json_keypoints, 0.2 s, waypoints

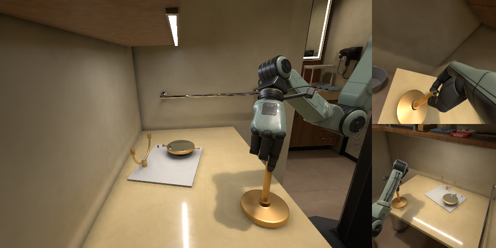R 594 118 159, 2 2 -100, 60 80 3, 3, tips 17 39 149, 24 71 151, 8 53 85, -13 49 75. Base. Camera 886 499 426, -17 -93 -33, -98 19 -4
{"arm": {"points": [591.8, 115.8, 278.9, 587.4, 108.4, 158.7, 601.5, 127.1, 159.3], "thumb": [16.8, 39.5, 148.9], "index": [23.5, 70.6, 151.2], "middle": [8.1, 53.4, 84.5], "ring": [-13.5, 49.5, 74.9]}, "base": [0.0, 0.0, 0.000]}

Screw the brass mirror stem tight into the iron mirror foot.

{"arm": {"points": [591.2, 116.1, 280.0, 588.0, 110.1, 159.7, 600.1, 126.0, 160.3], "thumb": [20.8, 38.5, 148.9], "index": [21.5, 70.6, 151.2], "middle": [8.1, 53.4, 83.7], "ring": [-13.5, 49.5, 75.0]}}
